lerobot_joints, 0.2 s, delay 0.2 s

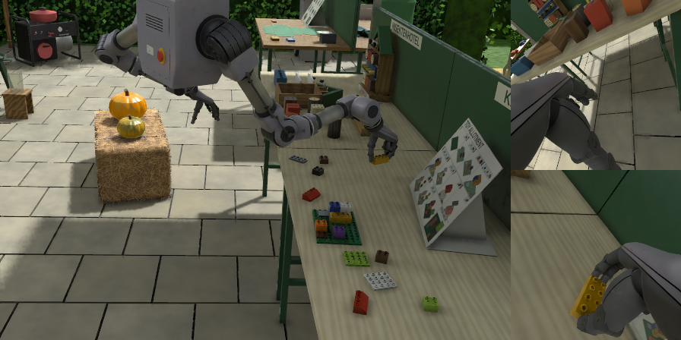R joints 29 -1 74 -3 -65 3, 646 -268 72, 1 0 -100, 100 -5 1, 57, tips 15 10 124, 24 83 125, 5 82 125, -12 42 56, -28 40 51. L joints -39 59 111 24 -30 37, 344 484 26, 0 0 -100, -100 0 0, 96, tips 15 12 123, 26 -105 124, 5 -106 125, -16 -106 122, -40 -102 103. Torso joints 490. Base. Camera -756 -1563 819, 51 76 -40, 84 -54 4
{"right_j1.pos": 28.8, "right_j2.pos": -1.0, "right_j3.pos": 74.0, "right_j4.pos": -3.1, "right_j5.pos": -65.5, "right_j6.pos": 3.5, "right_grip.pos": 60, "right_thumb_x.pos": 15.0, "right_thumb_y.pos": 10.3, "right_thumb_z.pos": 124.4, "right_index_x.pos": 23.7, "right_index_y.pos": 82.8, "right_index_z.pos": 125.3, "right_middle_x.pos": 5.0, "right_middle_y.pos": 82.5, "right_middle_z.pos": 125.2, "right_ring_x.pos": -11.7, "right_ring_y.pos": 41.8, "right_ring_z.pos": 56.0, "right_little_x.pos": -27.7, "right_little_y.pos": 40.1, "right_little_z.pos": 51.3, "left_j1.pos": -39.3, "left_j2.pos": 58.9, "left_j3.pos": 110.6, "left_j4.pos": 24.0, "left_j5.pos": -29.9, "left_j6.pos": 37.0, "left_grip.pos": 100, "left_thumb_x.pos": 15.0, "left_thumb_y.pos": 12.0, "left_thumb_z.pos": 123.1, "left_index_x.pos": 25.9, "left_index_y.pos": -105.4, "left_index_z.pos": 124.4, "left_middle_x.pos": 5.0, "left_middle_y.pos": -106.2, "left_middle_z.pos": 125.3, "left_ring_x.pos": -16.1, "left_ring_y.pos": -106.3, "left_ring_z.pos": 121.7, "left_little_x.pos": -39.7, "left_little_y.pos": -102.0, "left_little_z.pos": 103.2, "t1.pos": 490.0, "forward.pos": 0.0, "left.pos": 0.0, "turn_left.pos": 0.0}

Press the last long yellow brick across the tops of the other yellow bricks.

{"right_j1.pos": 21.2, "right_j2.pos": 8.6, "right_j3.pos": 87.0, "right_j4.pos": 0.3, "right_j5.pos": -72.3, "right_j6.pos": 12.9, "right_grip.pos": 45, "right_thumb_x.pos": 18.6, "right_thumb_y.pos": 48.3, "right_thumb_z.pos": 115.3, "right_index_x.pos": 21.8, "right_index_y.pos": 63.3, "right_index_z.pos": 122.2, "right_middle_x.pos": 5.0, "right_middle_y.pos": 64.1, "right_middle_z.pos": 120.9, "right_ring_x.pos": -11.4, "right_ring_y.pos": 41.1, "right_ring_z.pos": 56.4, "right_little_x.pos": -27.5, "right_little_y.pos": 40.1, "right_little_z.pos": 51.2, "left_j1.pos": -39.3, "left_j2.pos": 58.9, "left_j3.pos": 110.6, "left_j4.pos": 23.9, "left_j5.pos": -29.9, "left_j6.pos": 37.1, "left_grip.pos": 100, "left_thumb_x.pos": 15.0, "left_thumb_y.pos": 11.9, "left_thumb_z.pos": 123.1, "left_index_x.pos": 25.9, "left_index_y.pos": -105.4, "left_index_z.pos": 124.4, "left_middle_x.pos": 5.0, "left_middle_y.pos": -106.2, "left_middle_z.pos": 125.3, "left_ring_x.pos": -16.1, "left_ring_y.pos": -106.3, "left_ring_z.pos": 121.7, "left_little_x.pos": -39.7, "left_little_y.pos": -102.0, "left_little_z.pos": 103.2, "t1.pos": 489.9, "forward.pos": -0.1, "left.pos": -0.1, "turn_left.pos": 0.0}
